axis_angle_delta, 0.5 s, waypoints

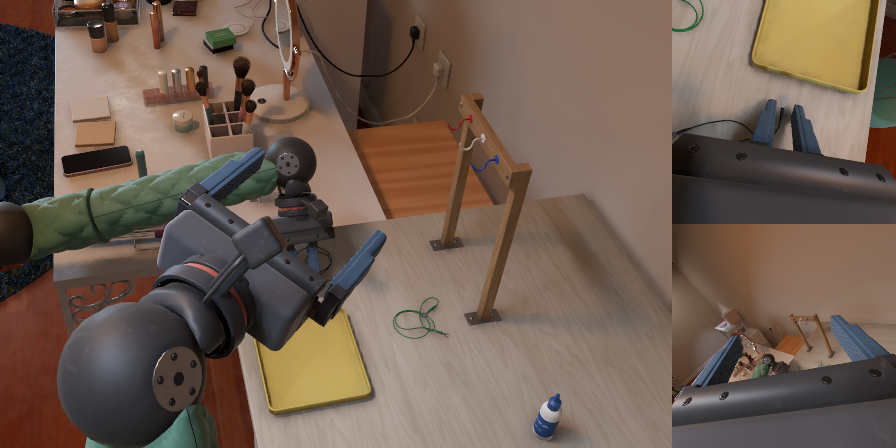R 674 -96 587, 78 63 -7, 59 -76 -26, 110. L 827 308 25, -5 -59 -80, -100 9 0, 20. Camera 510 -527 994, 29 67 -68, 93 -36 5

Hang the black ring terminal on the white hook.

right position: -0.1 0.0 0.0; rotation: 0.55 -0.83 0.00 0.1
left position: 0.0 -0.1 -1.2; rotation: -0.54 -0.25 0.80 0.6
